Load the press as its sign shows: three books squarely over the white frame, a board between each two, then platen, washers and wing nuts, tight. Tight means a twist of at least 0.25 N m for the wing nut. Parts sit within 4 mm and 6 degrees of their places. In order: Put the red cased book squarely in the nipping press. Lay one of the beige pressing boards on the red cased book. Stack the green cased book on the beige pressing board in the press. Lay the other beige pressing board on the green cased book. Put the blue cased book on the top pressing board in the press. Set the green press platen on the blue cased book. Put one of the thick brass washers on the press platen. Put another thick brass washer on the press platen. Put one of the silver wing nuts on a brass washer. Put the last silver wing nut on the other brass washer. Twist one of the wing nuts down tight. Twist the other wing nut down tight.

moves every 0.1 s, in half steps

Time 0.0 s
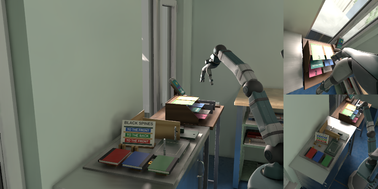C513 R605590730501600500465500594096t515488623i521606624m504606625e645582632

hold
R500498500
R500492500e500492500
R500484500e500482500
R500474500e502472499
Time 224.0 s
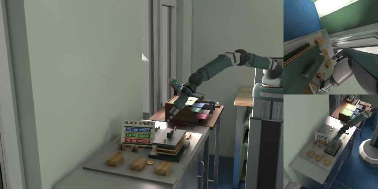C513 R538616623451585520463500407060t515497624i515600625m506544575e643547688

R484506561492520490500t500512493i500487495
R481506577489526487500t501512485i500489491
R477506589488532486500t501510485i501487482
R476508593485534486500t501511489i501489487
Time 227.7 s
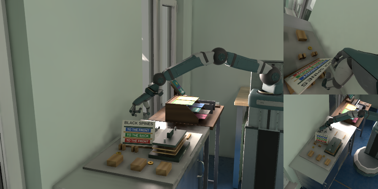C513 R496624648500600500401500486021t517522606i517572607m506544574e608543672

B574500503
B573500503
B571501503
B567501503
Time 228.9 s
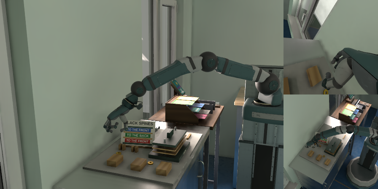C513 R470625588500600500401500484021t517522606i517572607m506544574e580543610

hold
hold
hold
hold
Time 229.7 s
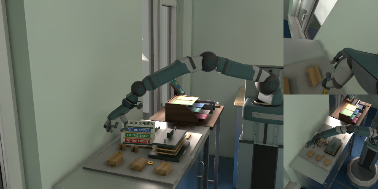C513 R470625588500600500401500484021t517522606i517572607m506544574e580543610

hold
hold
hold
R500514514500502500500
R499530531500504500500
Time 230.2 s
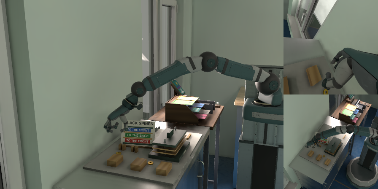C513 R470626590500600500401500485021t517522606i517572607m506544574e580543610

R496550550500508500500
R495564566500510500500
R494572575500510500500
R495574578500512500500
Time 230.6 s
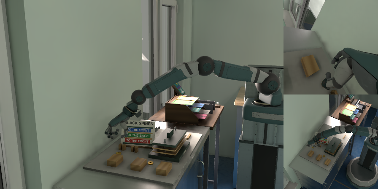C513 R469639603501600500400501492021t517522606i517572607m506544574e578549615

R494572575499510502500
R495568566501510503500
R498556544
R500542522500502500500
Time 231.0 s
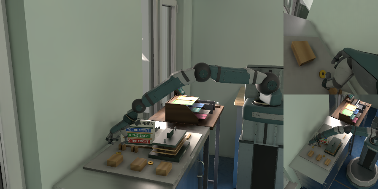C513 R468652614500600500400500497021t517522606i517572607m506544574e575558621

R502524508
hold
R499500502500500500500
hold
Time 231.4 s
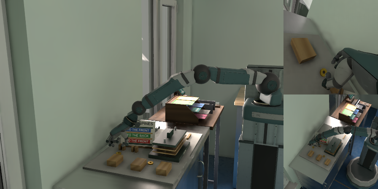C513 R468654615500600500400500498021t517522606i517572607m506544574e575560621

R500500500
hold
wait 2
R502516501
R502534504
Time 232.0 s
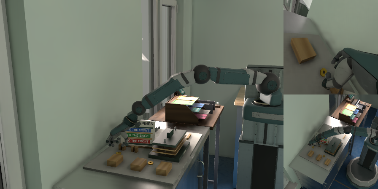C513 R468655615500600500400500498021t517522606i517572607m506544574e575561621

R502544504
R502542501
R500534500
R500526500
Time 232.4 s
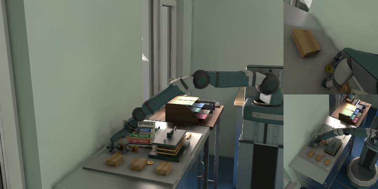C513 R469664616500600500400500498021t517522606i517572607m506544574e574567621

R500512500
hold
hold
Ri500500501
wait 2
Rt500505500i500496501
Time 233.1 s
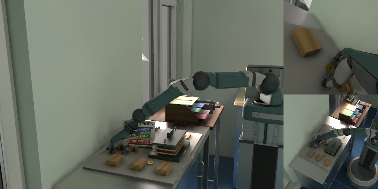C513 R469665616500600500400500498021t517522606i517572607m506544574e574569621

hold
Ri500496501
Ri501496500
Ri500495500
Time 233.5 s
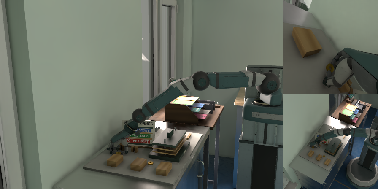C513 R468665616500600500400500498014t517527606i517567607m506544574e574569621

Rt500497500
Rt500498500i500500501
Rt500501500i500499500
Rt501505499i501497499m500500497
Rt501507498i501494498
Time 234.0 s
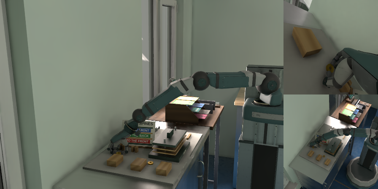C513 R469665616500600500400500498013t517527606i518565607m506544574e574569621

R500500500m500500497
R500494500t501506498i501493498m500500497
R502484501m500500497
R502474501t500507498m500500497
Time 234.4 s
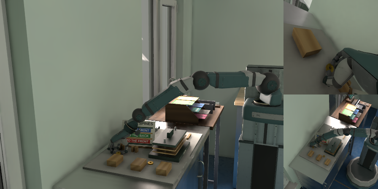C513 R469664616500600500400500498011t518528606i518565608m506544569e574567621

R503458499i501492497m500500497
R504440498
R523432494m500500497
R555438485500498500500
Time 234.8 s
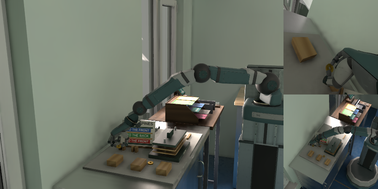C513 R470653615500600500400500498011t518528607i517565608m506544566e576556621

R581448479500496500500m500500497
R595458476
R598466473499496497500
R598470473499494497500t499506497m500501499
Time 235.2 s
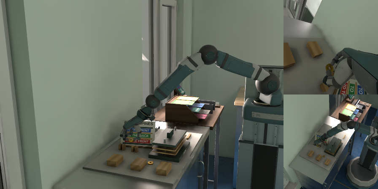C513 R488644611499600500400499495011t518528607i517565608m506544563e584534619

R600470472501494498500
R598470473501494498500
R597468472499494497500
R597468472499494497500
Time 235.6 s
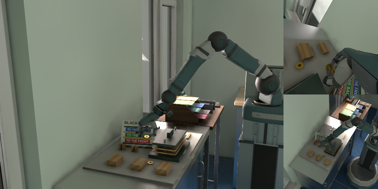C513 R508637605499600500400499491012t517528607i517565608m506545563e594518617

R594470473500494500500
R588474474500494500500
R568488480499494497500
R539510487
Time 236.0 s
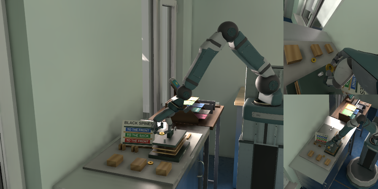C513 R526632601499600500401499487012t517528607i517565608m506545563e605508615

R514520493
hold
hold
hold
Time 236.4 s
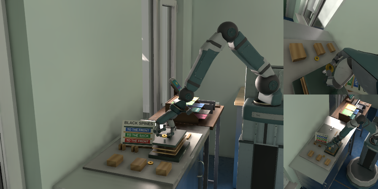C513 R528635600500600500401500486012t517528607i517565608m506545563e604509615

hold
R500502500
hold
hold
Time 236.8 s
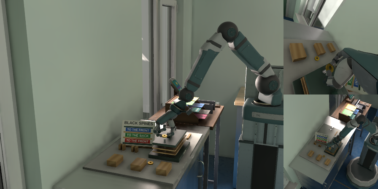C513 R528635600500600500401500486012t517528607i517565608m506545563e604509615

hold
R499504502
R501508503501500503500
R501516503
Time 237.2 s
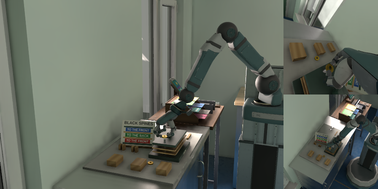C513 R528636600499600500401499486012t517528607i517565608m506545563e603509615

R501520503
R500522500
R500522500
R500522500
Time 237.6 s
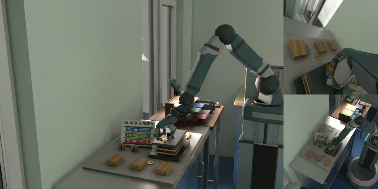C513 R528641601499600500401499486012t517528607i517565608m506545563e600512615

R500520500
R500514500
hold
hold
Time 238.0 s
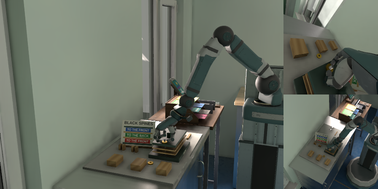C513 R528643601499600500401499486011t517528606i517565608m506545563e599514614

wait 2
Rt500503499i501495498
Rt500500501i500499500
Rt500498500i500502500
Rt499495502i499504500
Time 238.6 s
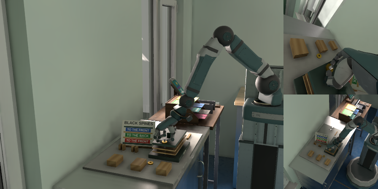C513 R528643601499600500401499486012t517528606i517565609m506545563e599514614

Rt499491501i499509499m500499503
Rt499492501i499509499m500499506
Rt500495500i499507499
Rt500498499i500501500m500500506
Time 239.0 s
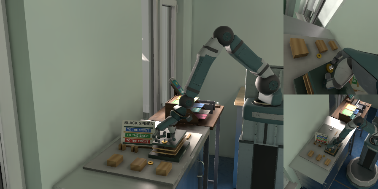C513 R528643601499600500401499486024t516520607i516575607m506544568e599514614

R500492500m500500506
R500476500i500498500
R500456500t500501500m500500503
R501442498
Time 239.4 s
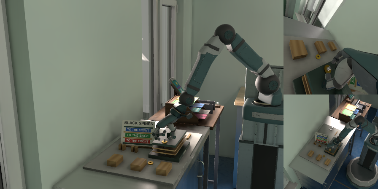C513 R528639601499600500401499486024t516520606i516573607m506544573e602511615

R501440498m500500501
R500450500
R500468500
hold
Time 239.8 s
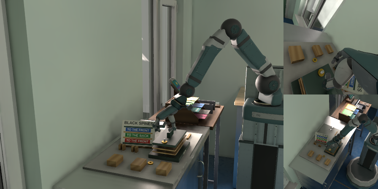C513 R528628601499600500401499486023t516521606i516573607m506544574e608505616

hold
hold
hold
hold
R506498516500504500500t500502500i500499500
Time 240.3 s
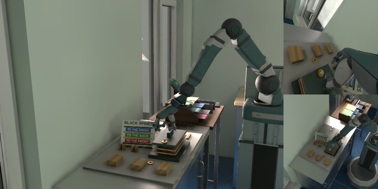C513 R528628601499600500401499486023t516521606i516573607m506544574e608505616

R513496535500506500500t500504499i500496499m500500498
R523494556500512500500t500501500i500499500m500500499
R531492573500516500500m500500501
R537492586501518498500m500500501
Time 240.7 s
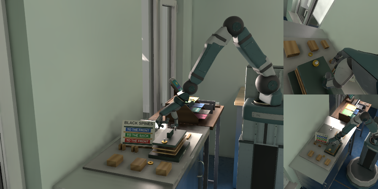C513 R533627613499600499400499496020t516522606i517572607m506543574e612502620

R538492592501520498500
R538492596501522498500
R539492597501522498500
R537492591501520498500
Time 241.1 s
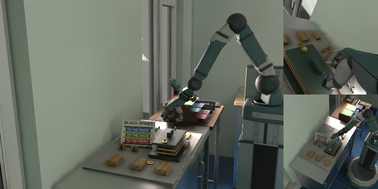C513 R541625631500600500401500511021t516522606i517572607m506544574e617499626

R531492580500518500500
R525494561500516500500
R518496545501510498500
R510498525
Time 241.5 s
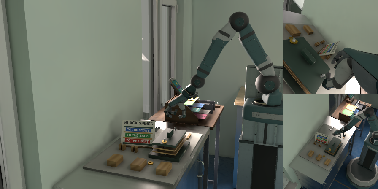C513 R546624642500600500402500520021t516522606i517572607m506544574e621497630

R504500512500502500500
hold
R499500502500500500500
R500500500
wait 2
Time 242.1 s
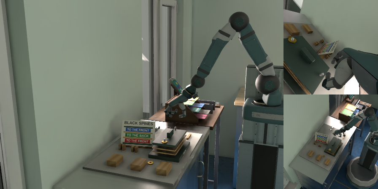C513 R546624643500600500402500520021t516522606i517572607m506544574e621497631

hold
B502500500
B509500501
B520500502
B531500504
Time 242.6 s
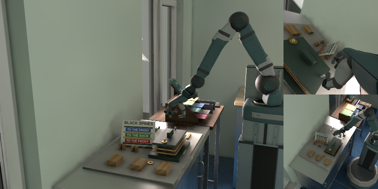C513 R545624640500600500402500520021t516522606i517572607m506544574e620497628

B541500505
B549500506
B556500506
B563501507
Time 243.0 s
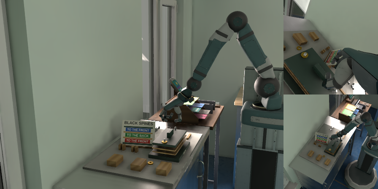C513 R537624620500600500402500519021t516522606i517572607m506544574e612497609

B567501508
B570501507
B572500506
B572500506
